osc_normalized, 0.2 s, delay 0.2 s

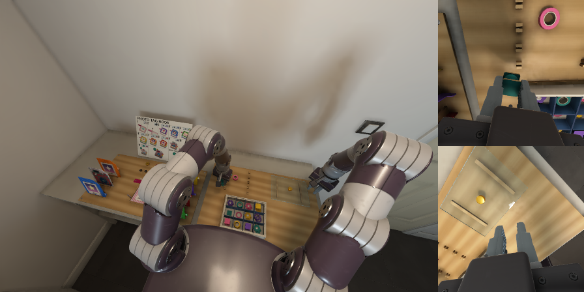R 443 -367 1025, 0 0 -100, -64 -77 0, 20. L 438 88 933, 1 0 -100, -22 -97 0, 26. Base. Camera 21 16 1712, 65 14 -74, 21 -98 0

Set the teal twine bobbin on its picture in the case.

[0.000, -0.002, -0.001, 0.000, 0.000, 0.000, 0.58, -0.249, -0.125, -0.017, 0.010, 0.004, 0.106, 1.00, 0.000, 0.000, 0.000]
